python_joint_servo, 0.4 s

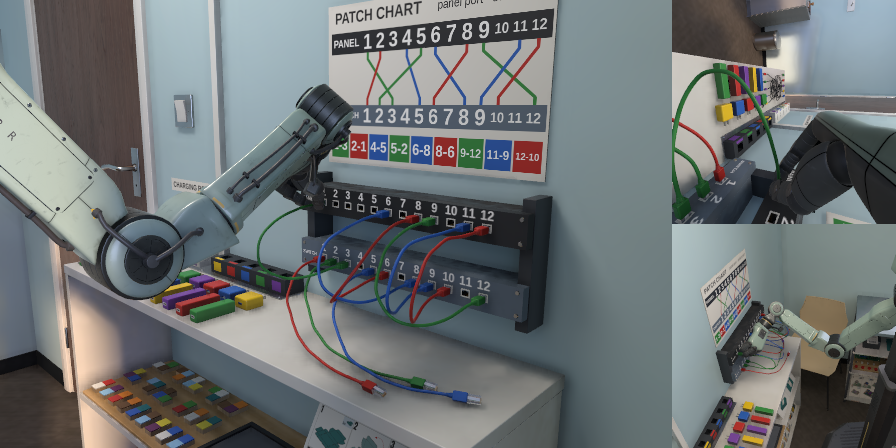R joints -68 33 92 51 -90 -111, 166 680 231, 2 76 -65, -100 2 0, 0, tips 20 41 148, 22 63 150, 8 51 86, -13 49 76. Torso joints 644. Base. Camera 698 -254 411, -45 87 -20, 89 45 0
arm.servo_j([-1.194, 0.569, 1.597, 0.885, -1.566, -1.943])
arm.gripper.move(0.000)
arm.move_thumb(0.020, 0.041, 0.148)
arm.move_index(0.022, 0.063, 0.150)
arm.move_middle(0.008, 0.051, 0.086)
arm.move_ring(-0.013, 0.049, 0.076)
torso.move(0.644)
base.move(0.000, 0.000, 0.000)

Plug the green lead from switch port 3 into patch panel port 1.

arm.servo_j([-1.194, 0.584, 1.566, 0.885, -1.558, -1.955])
arm.gripper.move(0.001)
arm.move_thumb(0.024, 0.078, 0.132)
arm.move_index(0.030, 0.026, 0.130)
arm.move_middle(0.008, 0.052, 0.080)
arm.move_ring(-0.013, 0.050, 0.071)
